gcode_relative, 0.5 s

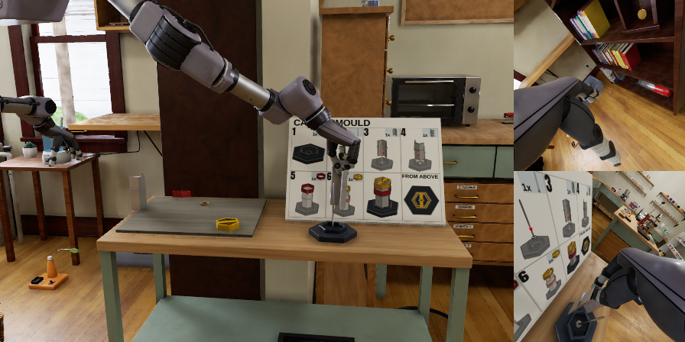R 310 -785 158, 3 -3 -100, 39 -92 4, 0, tips 15 39 124, 21 52 126, 5 45 63, -12 43 56, -28 40 51. L 299 223 95, 0 0 -100, -100 0 0, 96, tips 15 12 123, 26 -105 124, 5 -106 125, -16 -106 122, -40 -102 103. Base. Camera -806 -1152 443, 85 47 -24, 48 -88 -2

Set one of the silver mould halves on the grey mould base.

T1 G91 G1 X-18.8 Y-10.6 Z-24.4 A-0.7 B-0.7 C-3.7 S0.0
